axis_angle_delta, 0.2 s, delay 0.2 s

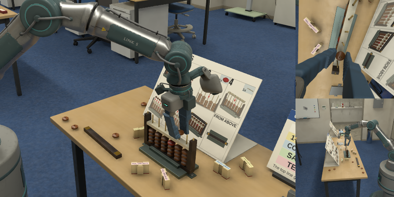R 612 -372 133, 15 3 -99, 97 17 15, 24. Base. Camera 54 -1127 709, 44 78 -45, 87 -49 1

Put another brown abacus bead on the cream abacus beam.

position: 0.0 0.0 -1.6; rotation: -0.56 -0.82 0.11 0.1; gripper: 1.2
base: 0.0 0.0 0.0
